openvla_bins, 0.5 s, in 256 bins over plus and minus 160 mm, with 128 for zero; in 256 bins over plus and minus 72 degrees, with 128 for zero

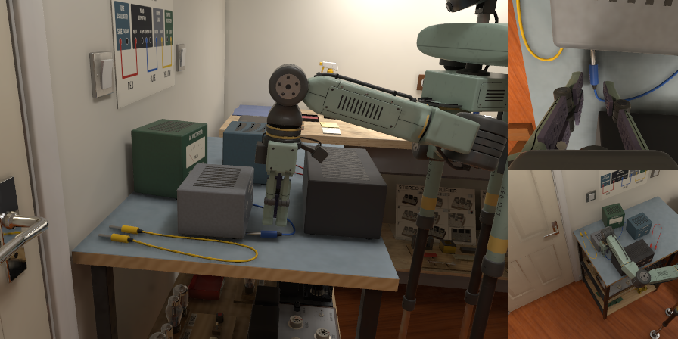R 40 83 819, -8 95 31, 3 -31 95, 27. Base. Camera 386, 4 -95 -31

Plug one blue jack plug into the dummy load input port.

127 148 135 128 125 123 57 128 128 128
